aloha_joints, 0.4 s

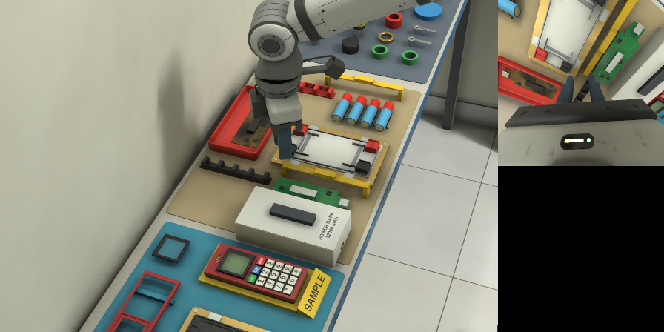R joints -9 39 77 0 65 -20, 680 96 61, -1 -1 -100, -48 88 0, 27. Torso joints 353. Camera 387 948 896, 28 -66 -70, -95 -32 -7
[-0.156, 0.673, 1.346, -0.009, 1.130, -0.346, 0.24, 0.353]

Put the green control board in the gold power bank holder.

[-0.208, 0.623, 1.442, 0.003, 1.083, 0.030, 0.24, 0.353]
